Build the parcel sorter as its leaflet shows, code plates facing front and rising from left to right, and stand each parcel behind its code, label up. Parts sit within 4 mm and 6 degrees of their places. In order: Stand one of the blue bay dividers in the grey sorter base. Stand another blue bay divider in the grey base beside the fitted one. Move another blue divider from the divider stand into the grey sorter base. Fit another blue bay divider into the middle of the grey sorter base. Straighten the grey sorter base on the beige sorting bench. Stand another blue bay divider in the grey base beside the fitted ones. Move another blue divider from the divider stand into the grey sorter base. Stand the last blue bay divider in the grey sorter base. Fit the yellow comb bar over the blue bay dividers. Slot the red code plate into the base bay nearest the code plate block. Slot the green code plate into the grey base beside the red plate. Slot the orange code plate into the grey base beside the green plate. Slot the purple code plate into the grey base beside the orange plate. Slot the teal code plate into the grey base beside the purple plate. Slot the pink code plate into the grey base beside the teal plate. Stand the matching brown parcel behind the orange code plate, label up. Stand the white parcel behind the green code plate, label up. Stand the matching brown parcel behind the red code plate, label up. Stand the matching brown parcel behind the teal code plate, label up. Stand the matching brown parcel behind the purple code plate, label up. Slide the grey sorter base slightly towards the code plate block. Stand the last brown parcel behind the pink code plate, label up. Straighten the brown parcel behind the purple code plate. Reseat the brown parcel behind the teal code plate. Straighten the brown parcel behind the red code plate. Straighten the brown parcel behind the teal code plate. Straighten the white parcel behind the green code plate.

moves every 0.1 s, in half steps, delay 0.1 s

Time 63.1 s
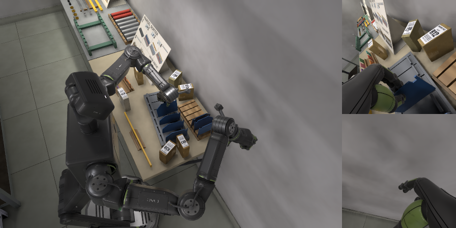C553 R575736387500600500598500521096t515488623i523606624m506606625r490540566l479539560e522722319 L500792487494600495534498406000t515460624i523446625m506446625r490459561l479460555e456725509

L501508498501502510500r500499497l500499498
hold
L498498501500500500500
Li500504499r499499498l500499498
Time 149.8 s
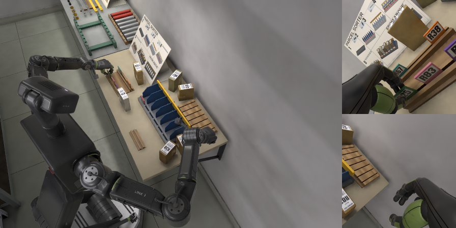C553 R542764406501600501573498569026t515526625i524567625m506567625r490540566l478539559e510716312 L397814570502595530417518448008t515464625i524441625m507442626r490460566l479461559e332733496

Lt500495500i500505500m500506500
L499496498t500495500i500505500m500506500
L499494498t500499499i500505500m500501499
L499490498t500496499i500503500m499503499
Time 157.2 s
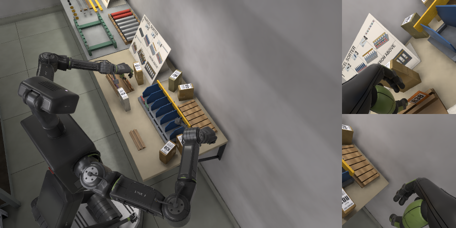C553 R542764406501600501573498569026t515526625i524567625m506567625r490540566l478539559e510716312 L433803549503596529416518448019t515470625i524436625m506436625r490460566l479461560e344732501

hold
L499498496
L499502496
L499522496
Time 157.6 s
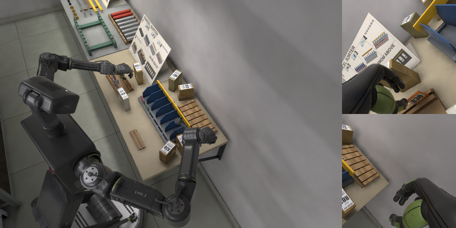C553 R542764406501600501573498569026t515526625i524567625m506567625r490540566l478539559e510716312 L433803549502596529416518448019t515470625i524436625m506436625r490460566l479461560e344732501

L499542496
L499546496
L501540496
L499522498
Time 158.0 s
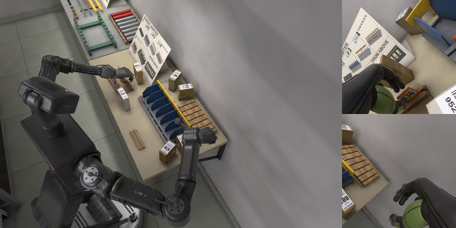C553 R542764406501600501573499569026t515526625i524567625m506567625r490540566l478539559e510716312 L433813548502596529416518448019t515470625i524436625m506436625r490460566l479461560e347737500

hold
hold
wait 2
L499498498t500494500i500504500m500505500
L499500498
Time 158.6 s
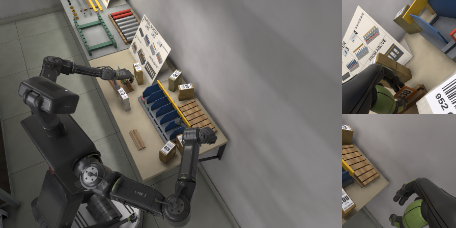C553 R542764406501600501573498569026t515526625i524567625m506567625r490540566l478539559e510716312 L433813548502596529416518448014t515468625i524438625m506439626r490460566l479461560e347738500

L499502498t500494500i500505500m500506500
Lt500495500i500505500m500506500
Lt500495500i500505500m500506500
Lt500495500i500505500m500506500
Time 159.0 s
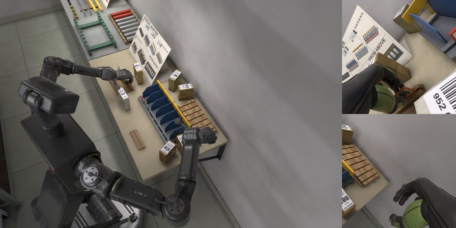C553 R542764406501600501573498569026t515526625i524567625m506567625r490540566l478539559e510716312 L433814548502596529416518448003t515462625i524444625m506445626r490460566l479461560e347738500

L499494498t500499499i500505500m500501499
L498490499t500496499i500502500m500503499
L498472499t501490497i499502498m499505497r500500499l500500499
L499450490t501485496i498504498m499507497r500500497l500500497
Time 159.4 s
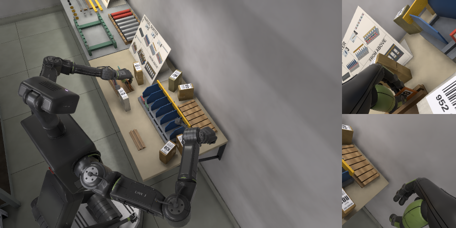C553 R542764406501600501573499569026t515526625i524567625m506567625r490540566l478539559e510716312 L433810548502596529416518448001t515462625i524445625m506446626r490460565l478461559e346737500

L505432461498500501500t501484494i498505497m499508496l501500497e481466499
L510424430496500499500t501485495i498507498r500500497e479466498
L515424410493502498500i499507497r500500497l501499498e480470498
L519432398491502498500t501486495l500500498e489478499
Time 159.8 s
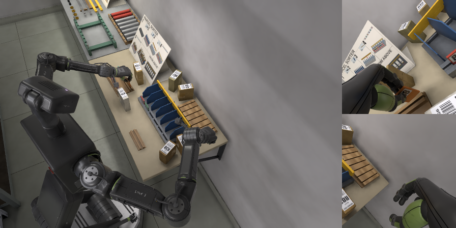C553 R542764406501600501573498569026t515526625i524567625m506567625r490540566l478539559e510716312 L435796535504596526416517448000t515461625i523445625m506446626r490460562l479460556e341730500

L527456388492502500500r500500497l500500498
L538478382492502500500r500500497l500500498
L556494389491502498500
L572500399491500498500r500499498l500499498
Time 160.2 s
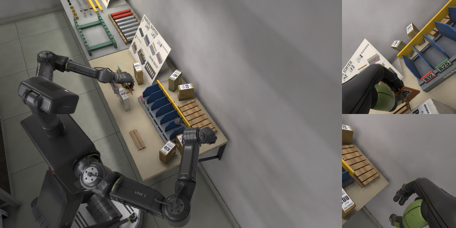C553 R542764406501600501573498569026t515526625i524567625m506567625r490540566l478539559e510716312 L444790510504598521415514449000t515461625i524445625m506446626r490460559l479460554e348730501

L585512408491502498500e603516511
L590524417491502498500e611520502
L586536430493502498500r499499499l500499498e607528493
L574544442493502498500e592530487
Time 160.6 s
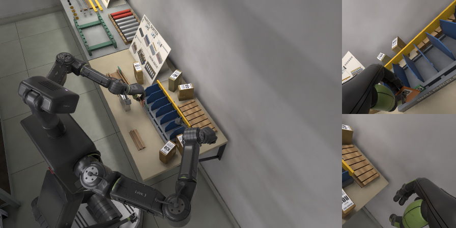C553 R543765406501600501573498569026t515526625i524567625m506567625r490540566l478539559e510716312 L464796492505599514415512449000t515461625i524445625m506446626r490459557l478459552e371735502

L547542461e561532486
L521532481r500499499e531522491
L505518494e511514495
hold
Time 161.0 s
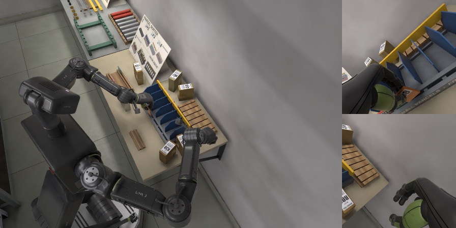C553 R542764405501600501573498569026t515526625i524567625m506567625r490540566l478539559e510716312 L471803486505599512415511449000t515461625i524445625m506446626r490458556l478458551e380740500

L498498501
hold
L500498500
L505502503498502501500
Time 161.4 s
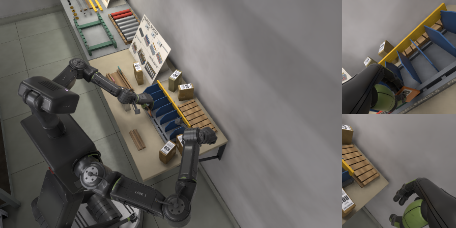C553 R542765405501600501573498569026t515526625i524567625m506567625r490540566l478539559e510716312 L471804486505599512415511449000t515461625i524445625m506446626r490458556l478458551e380740500

L512506505
L509508503500502500500
L502508501
L501508502
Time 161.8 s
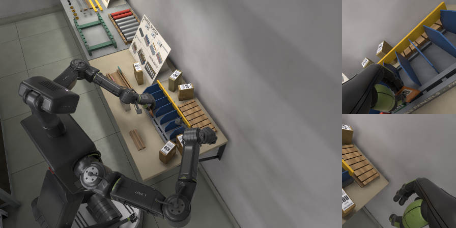C553 R542765405501600501573499569026t515526625i524567625m506567625r490540566l478539559e510716312 L474806487505599512414510450000t515461625i524445625m506446626r490458556l478458551e382741499

L503508503
L501510502
L499510502
L497506505
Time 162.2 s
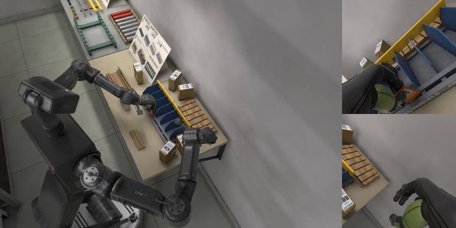C553 R542764405501600501573498569026t515526625i524567625m506567625r490540566l478539559e510716312 L474808488505599512414510450000t515461625i524445625m506446626r490458556l478458551e382742499

L495504506
L496508499504502501500
L500512494510502505500
L504518486517504509500
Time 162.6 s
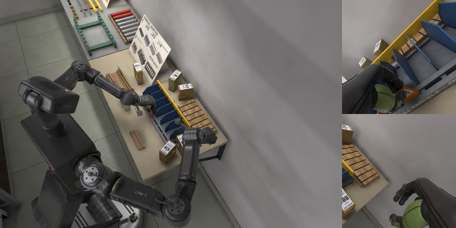C553 R542764406501600501573498569026t515526625i524567625m506567625r490540566l478539559e510716312 L474810488503599515413511451000t515461625i524445625m506446626r490458556l478458551e384743498

L504524484521504513500
L503516489515504508500e531500491
Le515498495
hold
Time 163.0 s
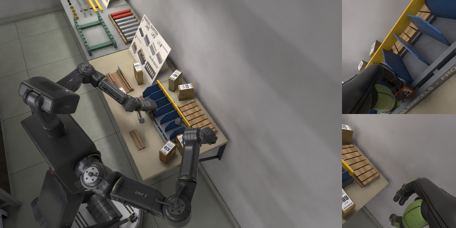C553 R543765405501600501573499569026t515526625i524567625m506567625r490540566l478539559e510716312 L475814486498597526412510454000t515461625i524445625m506446626r490458556l478458551e389744496

L496496501500500500500
hold
Lt500489496i499505498m500505497r500499500
Lt500496499i500502500m500502499r500499500
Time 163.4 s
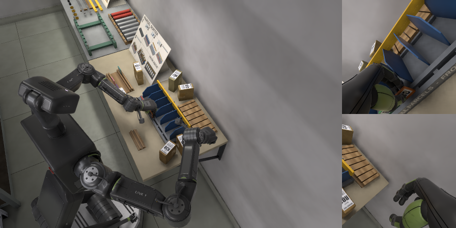C553 R542765405501600501573498569026t515526625i524567625m506567625r490540566l478539559e510716312 L475814486498597526412510454000t515461625i524445625m506446626r490458556l478458551e389744496

L498496499t500501500i500499500m500499500r500501500
Lt500503500i500497500m500497500r500501500
L498494501t500505500i500495500m500495500
L498490501t500510499i500490500m500491499r500501504l500501504
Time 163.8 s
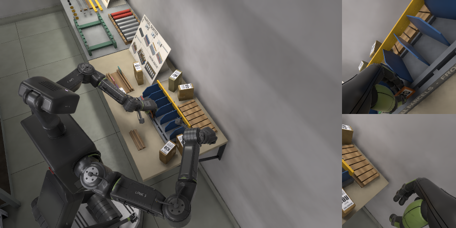C553 R542765405501600501573498569026t515526625i524567625m506567625r490540566l478539559e510716312 L475813486498597526412510454009t515465625i524441625m506441626r490458556l478458551e389744496

L496484501t500507499i500493500l500501503
L494468500i500497500m500496500r500501507l501502505
L486452502l500500503
L460440514499498498500r500500504l500500503
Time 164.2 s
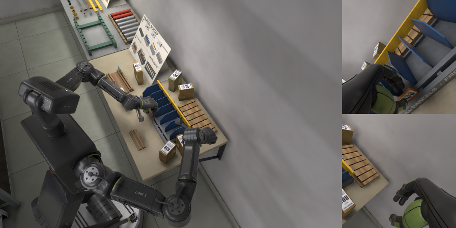C553 R542765405501600501573499569026t515526625i524567625m506567625r490540566l478539559e510716312 L474807486498597526412510455020t515471624i524436625m506436625r490460563l478460556e388741497

L433434526t500499501r500500502l500500502e431456527
L416432534501496498500r500500502e414452526
L408436536l500500501
L402454542501498498500l500500501
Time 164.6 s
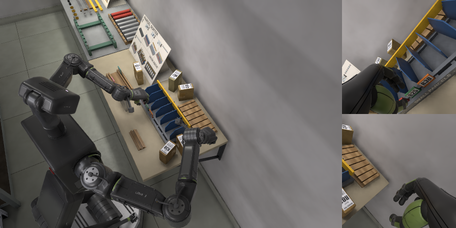C553 R542764406501600501573498569026t515526625i524567625m506567625r490540566l478539559e510716312 L454791494500596527413513453019t515470625i524436625m506436626r490460566l478460558e369732503

L398474551501496498500
L402488563
L409496573501498498500e387484478
L421502584501496498500l501501501
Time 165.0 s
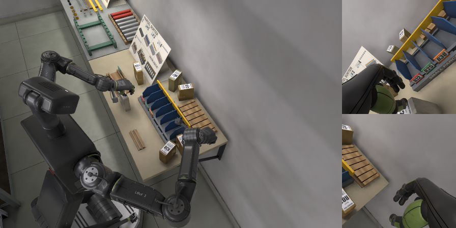C553 R542764406501600501573498569026t515526625i524567625m506567625r490540566l478539559e510716312 L434789509501596528414515451019t515470625i524436625m506436626r490460566l478460559e342729500

L430506594
L439520596501498498500
L445532594
L453538585501496498500
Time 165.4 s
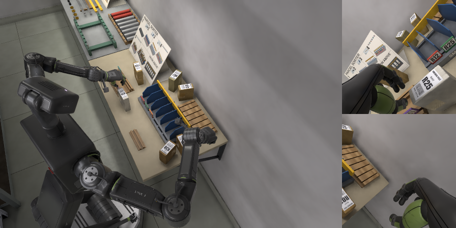C553 R542764406501600501573498569026t515526625i524567625m506567625r490540566l478539559e510716312 L421794530502596528416517449019t515470625i524436625m506436626r490460566l479461559e328728495

L460538575
L476538545
L488534516502500499500
L498518501
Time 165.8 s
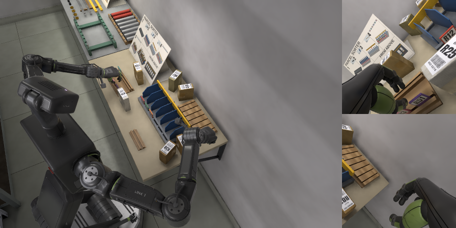C553 R542764406501600501573499569026t515526625i524567625m506567625r490540566l478539559e510716312 L416802538503596529416518448019t515470625i524436625m506436626r490460566l479461559e327730494

hold
hold
hold
L499498498
hold
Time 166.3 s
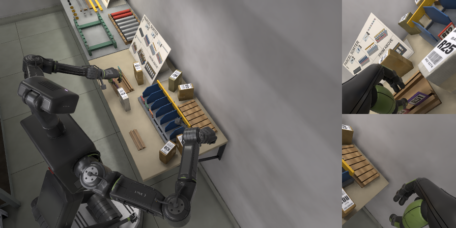C553 R542764406501600501573498569026t515526625i524567625m506567625r490540566l478539559e510716312 L416803538503596529416518448019t515470625i524436625m506436626r490460566l479461559e327730494

hold
L501498498
hold
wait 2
L495520497
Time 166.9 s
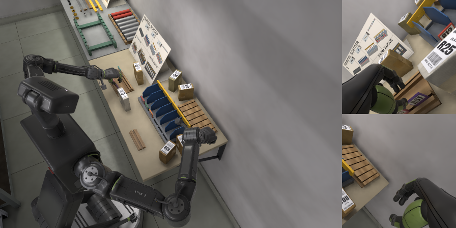C553 R542764406501600501573498569026t515526625i524567625m506567625r490540566l478539559e510716312 L417803538503596529416518448019t515470625i524436625m506436626r490460566l479461559e328730495

L493544496
L494548495e517510507
L499540496
L501522498
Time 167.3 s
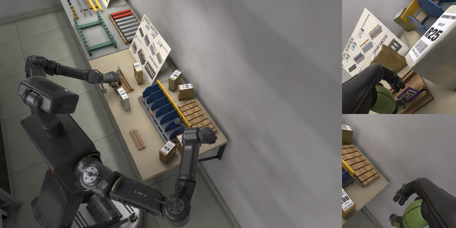C553 R542764406501600501573499569026t515526625i524567625m506567625r490540566l478539559e510716312 L416813538503596529416518448019t515470625i524436625m506436626r490460566l479461559e330733496

hold
hold
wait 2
L499500498t500493500i499505500m500506500
hold
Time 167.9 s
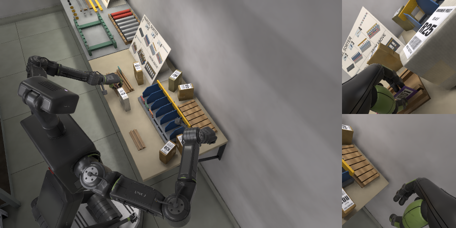C553 R542764406501600501573498569026t515526625i524567625m506567625r490540566l478539559e510716312 L416814538503596529416518448013t515467625i524439625m506439626r490460566l479461559e331733496

L499500498t500493500i500505500m500506500
L498500501t500494499i500505500m500506499
Lt500494500i500505500m500506500
L499496498t500496500i500505500m500503500
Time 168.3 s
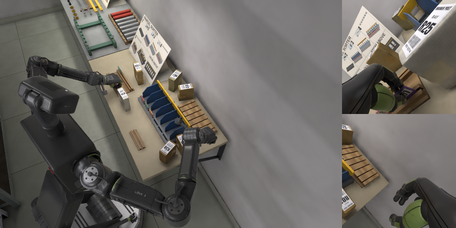C553 R542764406501600501573498569026t515526625i524567625m506567625r490540566l478539559e510716312 L416814538503596529416518448003t515461625i524444626m506444626r490460566l479461559e331733496

Lt500497499i500503500m500501499
L499492498t501492497i499503499m500503498
L499472498t501487495i499504498m500506497r500500497l500500498
L499448498t502484494i498506497m499507496l501500497
